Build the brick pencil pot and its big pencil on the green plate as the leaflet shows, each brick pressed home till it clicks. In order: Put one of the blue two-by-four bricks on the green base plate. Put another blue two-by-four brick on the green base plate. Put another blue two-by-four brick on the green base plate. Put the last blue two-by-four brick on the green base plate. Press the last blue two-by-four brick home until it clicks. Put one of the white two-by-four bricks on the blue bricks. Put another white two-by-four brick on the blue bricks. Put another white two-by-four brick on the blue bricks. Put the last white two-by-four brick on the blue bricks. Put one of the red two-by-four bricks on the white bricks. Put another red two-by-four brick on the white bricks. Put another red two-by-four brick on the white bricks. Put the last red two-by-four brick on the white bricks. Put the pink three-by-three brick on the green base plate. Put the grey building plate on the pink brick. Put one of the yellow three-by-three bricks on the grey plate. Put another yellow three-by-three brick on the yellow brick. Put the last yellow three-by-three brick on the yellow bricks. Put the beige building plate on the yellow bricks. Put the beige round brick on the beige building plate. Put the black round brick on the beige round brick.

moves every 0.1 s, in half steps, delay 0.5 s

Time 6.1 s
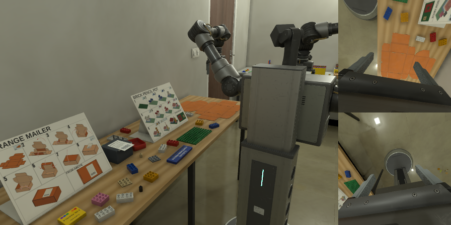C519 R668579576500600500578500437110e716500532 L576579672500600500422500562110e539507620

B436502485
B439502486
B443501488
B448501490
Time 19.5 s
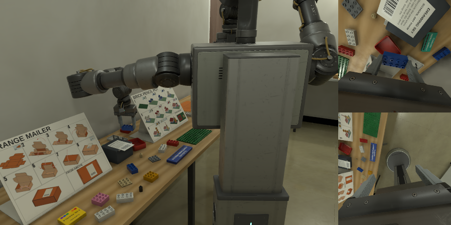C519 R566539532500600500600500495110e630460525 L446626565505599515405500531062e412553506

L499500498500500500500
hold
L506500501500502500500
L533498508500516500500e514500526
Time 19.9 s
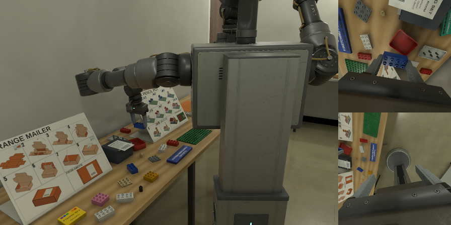C519 R566539532500600500600500495110e630460525 L460625569508599514415500552062e415553514

L562496516500530500500e525496548
L578496518500538500500e536494563
L580498518500540500500e538488563
L580500518500540500500e540482564
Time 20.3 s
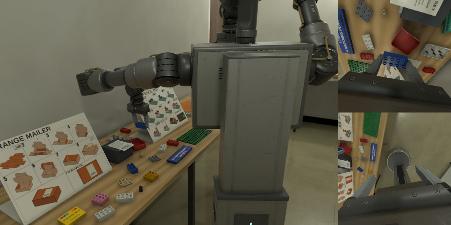C519 R566539532500600500600500495110e630460525 L460625568509599514415500553062e416553515

L578500518500540500500e544476565
L580500516500540500500e546474563
L579500516500540500500e550472562
L580502518500540500500e553468561
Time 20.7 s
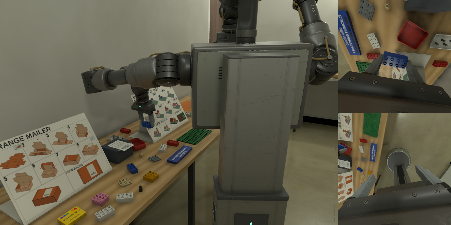C519 R566539532500600500600500495110e630460525 L473624571511599512428500569062e422552525

L578504518500540500500e559470560
L578506518500540500500e562470557
L579506516500540500500e567478554
L577508515500540500500e570492551
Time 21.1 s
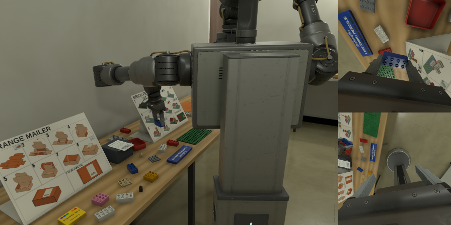C519 R566539532500600500600500495110e630460525 L488624575514599508450500587062e431547538

L576510517500540500500e569502544
L576514517500540498500e568506540
L576516517500540498500
L574524517500540500500
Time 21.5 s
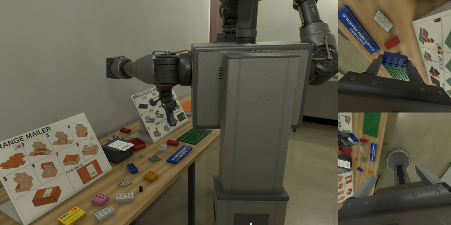C519 R566539532500600500600500495110e630460525 L506626579516599503480500598062e444541550

L568530515500538500500
L555546512500538500500
L539560508500540500500
L520570501500538500500
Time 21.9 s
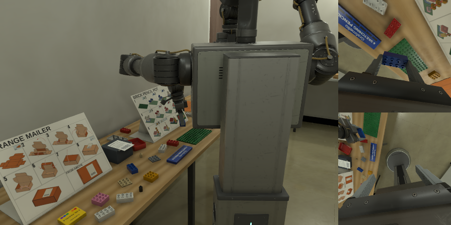C519 R566539532500600500600500495110e630460525 L522629582516599499508500600062e458542559

L506566500502536499500
L498554500502528499500
L498538500502520500500
L498522500500510500500
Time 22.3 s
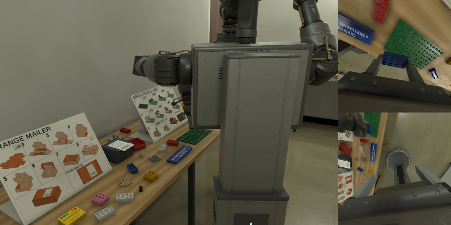C519 R566539532500600500600500495110e630460525 L533636584515599494532501595062e472547564

L500508500500504500500
hold
L500500498
hold
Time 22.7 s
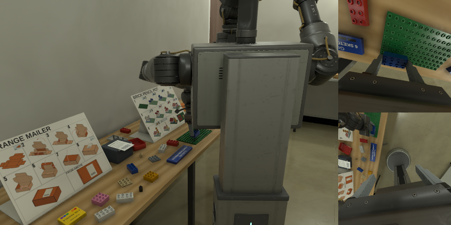C519 R566539532500600500600500495110e630460525 L534648584514599491553500585062e477553564

hold
hold
L498500501
L495502503
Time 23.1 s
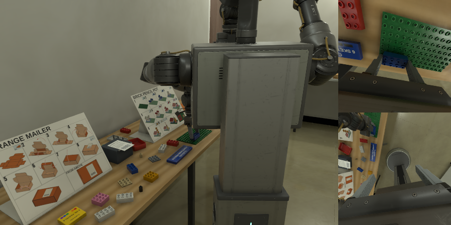C519 R566539532500600500600500495110e630460525 L534650584513599491555500583062e477554564

L497506503
L498508501
L500510500
L500508498
L500508498
L500508500
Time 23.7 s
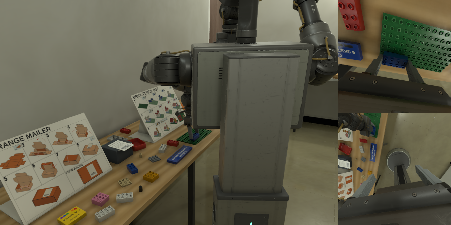C519 R566539532500600500600500495110e630460525 L533651585514599491555500583062e477554564

hold
hold
hold
L500514500
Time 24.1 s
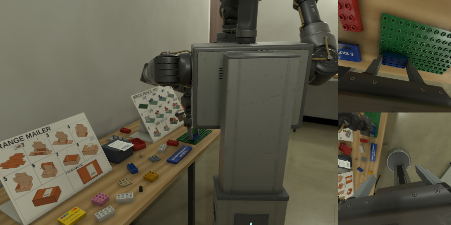C519 R566539532500600500600500495110e630460525 L534652585514599491555500583062e478555563

L500522500
L500528500
L500532500e507512498
hold
L500526500
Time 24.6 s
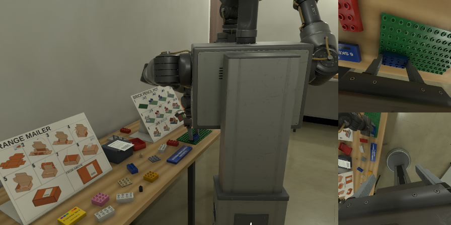C519 R566539532500600500600500495110e630460525 L534652585514599491555500583062e478555563

L500516500
L500504500
L500502500
hold
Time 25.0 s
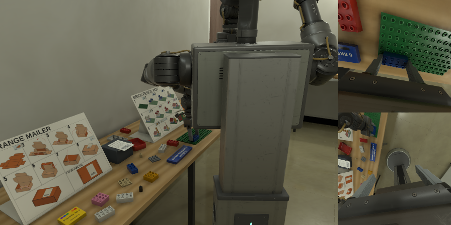C519 R566539531500600500600500495110e630460525 L534653585514599491555500583062e479555564

hold
L500502498500500500510
L500502500500500500509
hold
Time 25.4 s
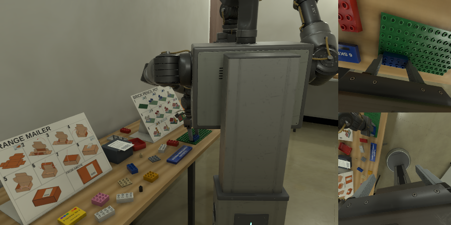C519 R566539532500600500600500495110e630460525 L534653585514599491555500583062e478555564

hold
L500494500
L500476498
L499456498500496500500
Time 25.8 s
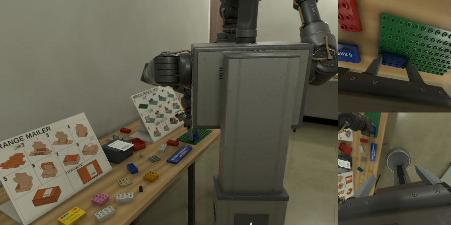C519 R566539532500600500600500495110e630460525 L533653585513599491555500583072e478555564

L487446495500482500500
L470446488500470500500
L455454481500462500500
L446462476498460500500
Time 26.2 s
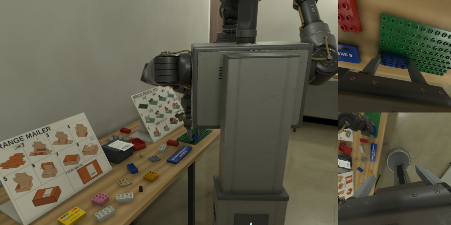C519 R566539532500600500600500495110e630460525 L534651585514599491555500584071e478554564

L440470475498458500500
L439474472500460500500e429482470
L437480472500460500500
L435482473500460500500
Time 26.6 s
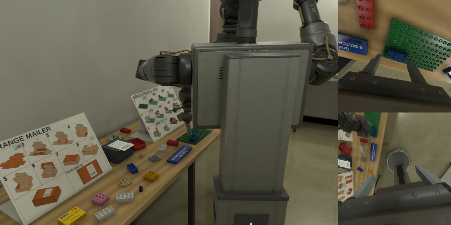C519 R566539532500600500600500495110e630460525 L527640582515599495536500593071e468549562

L435484473498460500500
L434486475498460500500
L432488475500460500500
L432490477500460500500
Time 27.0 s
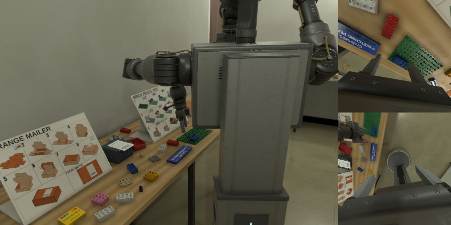C519 R566539532500600500600500495110e630460525 L514635577516599499508500600071e453546555

L432490477500460502500
L431492479498460501500
L429492480500460500500
L430494482500460500500
